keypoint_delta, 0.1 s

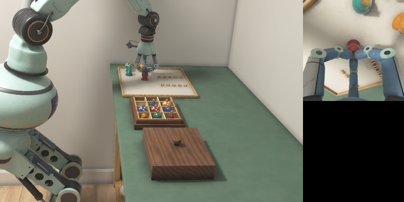R 12 615 1839, 0 100 0, 79 0 61, 7, tips 0 -12 132, 10 5 132, -9 6 132. Base. Camera 660, 3 38 92, 100 -7 0

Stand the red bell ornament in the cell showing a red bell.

R500494500505501504495501496t500505497i492496495m508495494 B500500500
